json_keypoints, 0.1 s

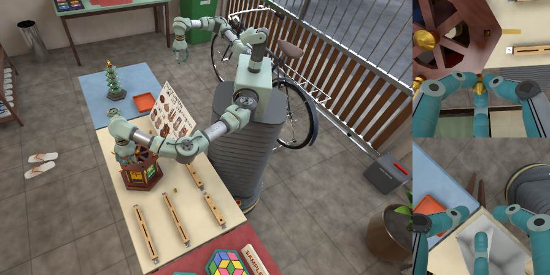R 485 -349 305, 0 0 -100, -80 60 0, 34, tips 0 -25 146, 21 12 147, -22 12 146. L 543 483 266, -1 -1 -100, -89 46 0, 9, tips 0 10 146, 12 -7 146, -11 -7 146. Base. Camera 149 1103 1241, 5 -65 -76, -99 -15 7
{"right": {"points": [484.5, -348.9, 424.6, 506.4, -365.3, 304.7, 463.3, -333.0, 304.5], "thumb": [0.0, -25.3, 146.3], "index": [21.2, 12.5, 146.7], "middle": [-21.7, 12.3, 146.2]}, "left": {"points": [543.7, 484.0, 385.9, 530.2, 489.6, 266.0, 555.7, 476.5, 265.9], "thumb": [0.0, 10.1, 146.3], "index": [12.1, -7.1, 146.3], "middle": [-11.1, -6.6, 146.1]}, "base": [0.0, 0.0, 0.000]}

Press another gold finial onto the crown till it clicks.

{"right": {"points": [484.6, -349.5, 424.5, 506.5, -365.7, 304.5, 463.2, -333.2, 304.4], "index": [21.4, 12.7, 146.8], "middle": [-21.2, 12.7, 146.1]}, "left": {"points": [575.4, 474.1, 376.4, 566.7, 478.3, 256.4, 584.5, 469.2, 256.4], "thumb": [0.0, -4.9, 137.4], "index": [-7.5, 4.7, 133.8], "middle": [7.7, 4.2, 133.3]}}
